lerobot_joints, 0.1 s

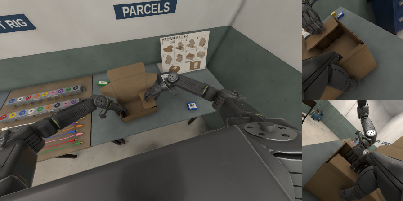R joints 41 42 -60 79 119 -61 -88, 467 -116 81, -3 38 -93, -8 92 38, 53, tips 13 7 105, 18 72 106, 3 72 105, -10 72 102, -23 74 91. L joints 53 38 -86 86 91 -49 -47, 440 97 18, -11 8 -99, -6 99 9, 6, tips 13 -30 104, 17 -48 104, 3 -49 104, -10 -50 101, -24 -48 92. Torso joints 856. Base. Head -16 58. Camera 117 -19 661, 50 -14 -85, -27 -96 0
{"right_j1.pos": 40.7, "right_j2.pos": 41.6, "right_j3.pos": -60.4, "right_j4.pos": 78.7, "right_j5.pos": 118.6, "right_j6.pos": -61.0, "right_j7.pos": -88.4, "right_grip.pos": 65, "right_thumb_x.pos": 12.8, "right_thumb_y.pos": 6.8, "right_thumb_z.pos": 104.9, "right_index_x.pos": 17.8, "right_index_y.pos": 71.8, "right_index_z.pos": 105.6, "right_middle_x.pos": 3.0, "right_middle_y.pos": 72.4, "right_middle_z.pos": 105.3, "right_ring_x.pos": -10.3, "right_ring_y.pos": 72.0, "right_ring_z.pos": 102.2, "right_little_x.pos": -23.1, "right_little_y.pos": 74.1, "right_little_z.pos": 91.5, "left_j1.pos": 53.3, "left_j2.pos": 38.1, "left_j3.pos": -85.9, "left_j4.pos": 86.1, "left_j5.pos": 90.6, "left_j6.pos": -48.9, "left_j7.pos": -47.5, "left_grip.pos": 7, "left_thumb_x.pos": 13.3, "left_thumb_y.pos": -30.3, "left_thumb_z.pos": 104.0, "left_index_x.pos": 17.4, "left_index_y.pos": -48.5, "left_index_z.pos": 104.1, "left_middle_x.pos": 3.1, "left_middle_y.pos": -49.1, "left_middle_z.pos": 104.0, "left_ring_x.pos": -10.0, "left_ring_y.pos": -50.0, "left_ring_z.pos": 101.3, "left_little_x.pos": -24.0, "left_little_y.pos": -47.6, "left_little_z.pos": 91.8, "t1.pos": 856.0, "forward.pos": 0.0, "left.pos": 0.0, "turn_left.pos": 0.0, "pan.pos": -15.6, "tilt.pos": 58.4}

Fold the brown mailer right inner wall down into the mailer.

{"right_j1.pos": 45.2, "right_j2.pos": 41.4, "right_j3.pos": -66.9, "right_j4.pos": 81.4, "right_j5.pos": 108.8, "right_j6.pos": -57.9, "right_j7.pos": -79.1, "right_grip.pos": 65, "right_thumb_x.pos": 12.8, "right_thumb_y.pos": 7.3, "right_thumb_z.pos": 104.2, "right_index_x.pos": 17.8, "right_index_y.pos": 71.1, "right_index_z.pos": 105.6, "right_middle_x.pos": 2.8, "right_middle_y.pos": 72.3, "right_middle_z.pos": 105.4, "right_ring_x.pos": -10.2, "right_ring_y.pos": 72.0, "right_ring_z.pos": 102.2, "right_little_x.pos": -23.1, "right_little_y.pos": 74.1, "right_little_z.pos": 91.5, "left_j1.pos": 52.7, "left_j2.pos": 37.5, "left_j3.pos": -85.7, "left_j4.pos": 84.3, "left_j5.pos": 92.1, "left_j6.pos": -49.3, "left_j7.pos": -48.7, "left_grip.pos": 0, "left_thumb_x.pos": 13.3, "left_thumb_y.pos": -40.3, "left_thumb_z.pos": 100.9, "left_index_x.pos": 17.3, "left_index_y.pos": -46.0, "left_index_z.pos": 103.3, "left_middle_x.pos": 3.1, "left_middle_y.pos": -48.9, "left_middle_z.pos": 103.7, "left_ring_x.pos": -10.1, "left_ring_y.pos": -50.8, "left_ring_z.pos": 101.5, "left_little_x.pos": -23.2, "left_little_y.pos": -48.2, "left_little_z.pos": 91.8, "t1.pos": 855.6, "forward.pos": 0.0, "left.pos": 0.0, "turn_left.pos": 0.0, "pan.pos": -15.6, "tilt.pos": 58.4}
